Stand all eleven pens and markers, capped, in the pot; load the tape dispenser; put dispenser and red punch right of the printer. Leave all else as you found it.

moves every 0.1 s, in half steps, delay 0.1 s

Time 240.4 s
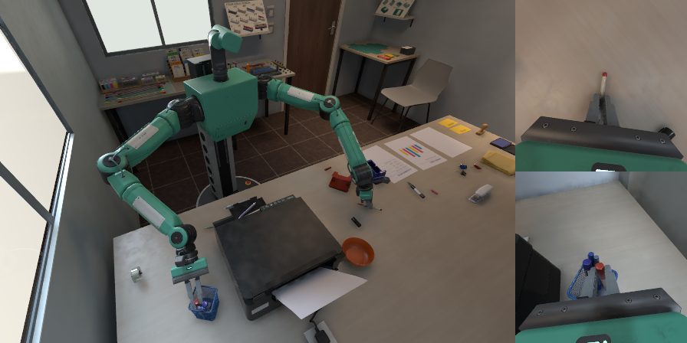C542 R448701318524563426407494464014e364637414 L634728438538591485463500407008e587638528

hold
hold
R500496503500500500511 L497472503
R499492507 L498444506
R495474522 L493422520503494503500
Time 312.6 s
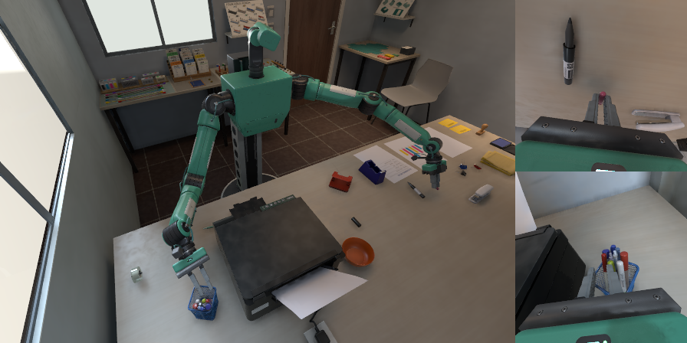C542 R454697328551552431416510446022e417698453 L720716462519586453593500538011e647643552

R467440569501494517500 L370472510515536510500
R467442588502490531500 L362480507516538512500e508468533
R469444603505486544500 L362480507515540510500e506470521
R473446611505482552500 L362480507514540512500
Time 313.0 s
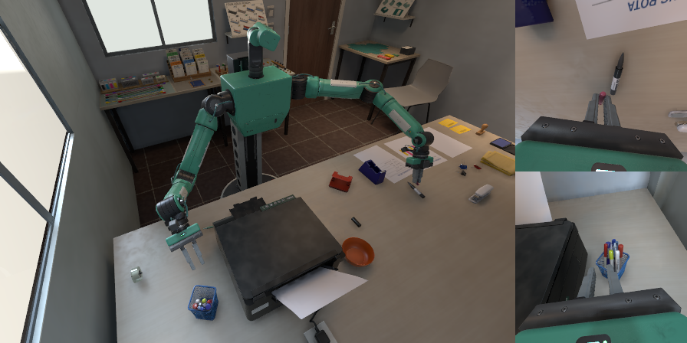C542 R446684345544561434419495442022e404698458 L692710464502592460599503512011e651633565

R476448617507480553500 L362480510512540513500
R483458620507480553500 L362480510512540513500
R489468626510478553500 L362480507511540515500
R498486628514476551500 L362478507507540517500e498492487
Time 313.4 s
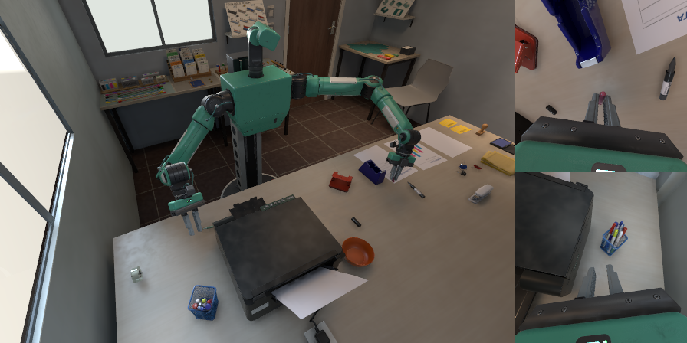C542 R442674371524577442436468431022e387689462 L662705466483594471598512483011e651629570

R507496630515476550500 L362478507507540517500e497492485
R510502633518474547500 L363478509504540517500e497496479
R512508630523472546500e464434487 L362476507503540518500
R520538612529466549500e466412476 L360476509501540520500
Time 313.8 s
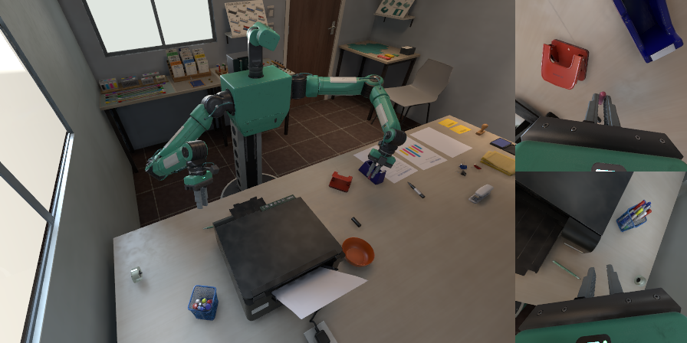C542 R443673399503588454464458417022e377679463 L632701467465592482586524455011e651627568

R522572591533464550500e491434468 L362476510501538520500
R524600558537466545500e520472462 L363478509500538521500
R526614525537468540500e537492458 L364476507499538523500
R525618508535470536500e547504458 L367476507499536523500
